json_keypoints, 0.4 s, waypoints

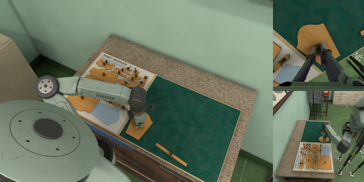R 507 20 39, 0 0 -100, -57 -82 0, 11. Base. Camera 136 -262 1042, 44 34 -84, 59 -81 -2
{"arm": {"points": [506.7, 19.7, 158.6, 515.7, 32.4, 38.6, 498.1, 7.1, 38.5]}, "base": [0.0, 0.0, 0.000]}

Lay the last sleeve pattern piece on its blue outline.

{"arm": {"points": [506.4, 21.1, 182.7, 512.4, 29.3, 62.7, 500.8, 13.0, 62.7]}, "base": [-0.1, 0.1, 0.000]}
